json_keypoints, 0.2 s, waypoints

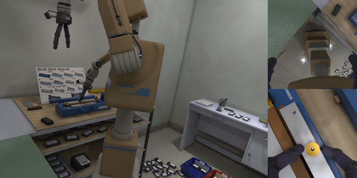R 374 -429 91, 32 13 -94, 26 -97 -4, 30, tips 0 -23 146, 0 24 146. L 341 58 524, 0 0 -100, 0 -100 0, 126, tips 0 75 146, 0 -74 147. Base. Camera -15 945 600, -1 -97 -25, -99 -3 15
{"right": {"points": [335.8, -443.7, 203.9, 367.9, -404.4, 92.3, 380.7, -452.6, 90.2], "thumb": [0.0, -23.0, 145.9], "index": [0.0, 23.6, 146.1]}, "left": {"points": [341.3, 58.2, 643.8, 341.0, -14.5, 523.6, 341.0, 131.5, 524.0], "thumb": [0.0, 74.6, 146.0], "index": [0.0, -74.0, 146.5]}, "base": [0.0, 0.0, 0.000]}

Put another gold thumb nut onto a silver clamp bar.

{"right": {"points": [335.7, -443.2, 203.9, 367.3, -402.0, 92.4, 381.2, -454.0, 90.2], "thumb": [0.0, -27.0, 145.8], "index": [0.0, 24.7, 146.0]}, "left": {"points": [341.2, 58.6, 643.9, 341.0, -14.3, 523.8, 341.0, 131.8, 524.0]}}
